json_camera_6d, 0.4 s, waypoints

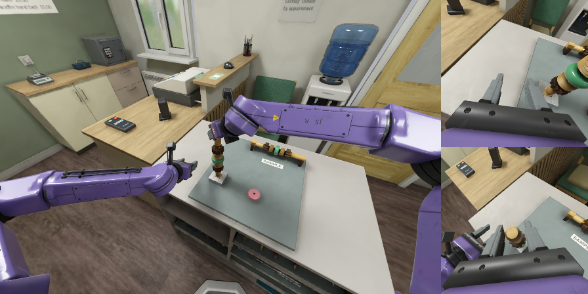R -11 -49 527, -33 9 94, 89 -31 34, 43. L -133 68 629, 19 -12 97, 97 16 -17, 47. Base. Camera 606, 0 -73 -68
{"right": {"position": [-0.011, -0.049, 0.527], "rotation": [-0.322, -0.946, -0.021, 0.889, -0.310, 0.337], "gripper": 0.043}, "left": {"position": [-0.133, 0.068, 0.629], "rotation": [0.138, -0.979, -0.148, 0.972, 0.163, -0.171], "gripper": 0.047}, "base": [0.000, 0.000, 0.000]}

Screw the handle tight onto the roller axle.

{"right": {"position": [-0.010, -0.046, 0.525], "rotation": [-0.445, -0.764, 0.468, 0.889, -0.314, 0.332], "gripper": 0.043}, "left": {"position": [-0.133, 0.068, 0.629], "rotation": [0.138, -0.979, -0.148, 0.972, 0.163, -0.172], "gripper": 0.047}, "base": [0.000, 0.000, 0.000]}
